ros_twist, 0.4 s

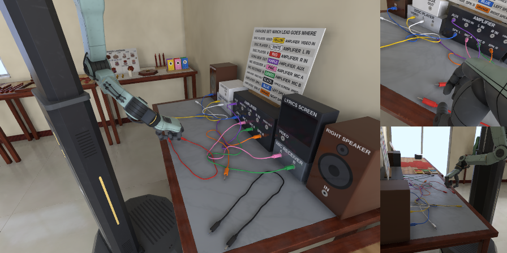R 223 -118 830, 13 26 -96, 89 -46 0, 9, tips 22 36 129, 24 76 130, 7 52 90, -13 48 80. Base. Camera -220 -746 1310, 59 65 -49, 71 -70 -6

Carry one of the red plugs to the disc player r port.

twist: {linear: {x: 0.020, y: 0.044, z: -0.050}, angular: {x: 0.00, y: 0.00, z: -0.03}}
gripper: {position: 0.009}
thumb: {thumb_x: 0.000, thumb_y: 0.000, thumb_z: 0.000}
index: {index_x: 0.000, index_y: 0.000, index_z: 0.000}
middle: {middle_x: 0.000, middle_y: 0.000, middle_z: 0.000}
ring: {ring_x: 0.000, ring_y: 0.000, ring_z: 0.000}
cmd_vel: {linear: {x: 0.000, y: 0.000}, angular: {z: 0.000}}
